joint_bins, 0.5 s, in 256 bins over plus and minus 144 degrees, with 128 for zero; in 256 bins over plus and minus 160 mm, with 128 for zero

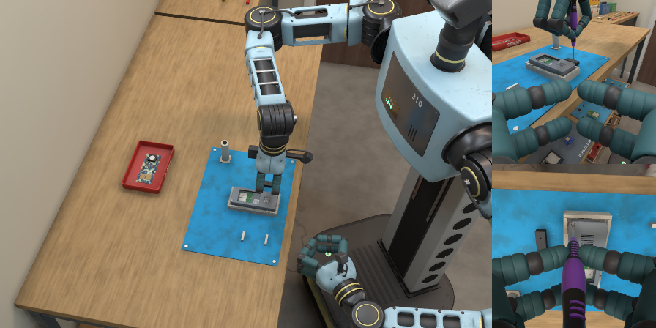R joints 83 26 -87 107 -97 92 -163, 412 -38 75, 2 0 -100, 45 90 1, 3, tips 18 -10 107, 19 9 107, -19 5 109, -19 -4 109. L joints -8 63 -18 112 145 -55 -10, 374 142 76, 11 -99 -12, -99 -11 0, 3, tips 19 10 109, 19 -10 109, -19 -10 109, -19 10 109. Torso joints 652. Base. Camera 707 680 1135, -19 -59 -79, -95 31 0

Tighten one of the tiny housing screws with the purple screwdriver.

127 129 129 130 127 129 152 0 128 128 128 128 128 128 128 128 128 128 128 128 128 128 128 128 128 128 128 7 128 128 128 128 128 128 128 128 128 128 128 128 128 128 128 128
